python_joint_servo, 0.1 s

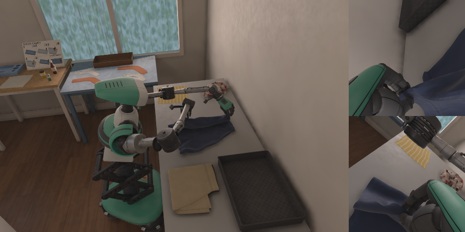R joints 133 34 -104 105 -49 55 150, 446 33 170, -1 -1 -100, -3 100 -1, 0, tips 15 43 122, 21 57 125, 4 58 125, -13 52 122, -27 53 109. L joints 97 17 -64 43 83 -59 -48, 774 97 98, 30 8 -95, -47 88 -7, 0, tips 16 -44 122, 21 -59 125, 4 -59 125, -13 -55 121, -27 -57 110. Torso joints 148. Base. Camera 292 -1191 1173, 6 78 -62, 99 -12 -6
right.servo_j([2.323, 0.587, -1.807, 1.824, -0.854, 0.951, 2.614])
right.gripper.move(0.000)
right.move_thumb(0.015, 0.043, 0.122)
right.move_index(0.021, 0.057, 0.125)
right.move_middle(0.004, 0.058, 0.125)
right.move_ring(-0.013, 0.052, 0.122)
right.move_little(-0.027, 0.053, 0.109)
left.servo_j([1.697, 0.301, -1.110, 0.757, 1.454, -1.031, -0.841])
left.gripper.move(0.000)
left.move_thumb(0.016, -0.044, 0.122)
left.move_index(0.021, -0.059, 0.125)
left.move_middle(0.004, -0.059, 0.125)
left.move_ring(-0.013, -0.055, 0.121)
left.move_little(-0.027, -0.057, 0.110)
torso.move(0.148)
base.move(0.000, 0.000, 0.000)

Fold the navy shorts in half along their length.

right.servo_j([2.324, 0.577, -1.808, 1.819, -0.855, 0.952, 2.619])
right.move_thumb(0.018, 0.065, 0.111)
right.move_index(0.020, 0.042, 0.119)
right.move_middle(0.004, 0.049, 0.121)
right.move_little(-0.027, 0.054, 0.109)
left.servo_j([1.694, 0.307, -1.107, 0.760, 1.458, -1.031, -0.845])
left.move_thumb(0.016, -0.048, 0.120)
left.move_index(0.021, -0.053, 0.123)
left.move_middle(0.004, -0.056, 0.124)
base.move(0.000, -0.004, 0.000)
